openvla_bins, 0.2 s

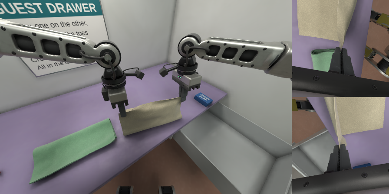R 160 5 431, 11 81 58, -30 -53 79, 2. L -86 60 372, 5 82 57, 31 53 -79, 2. Base. Head 0 43. Camera 1248, 0 -73 -68

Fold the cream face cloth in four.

120 124 155 123 129 126 0 120 125 156 123 129 127 0 128 128 128 128 128
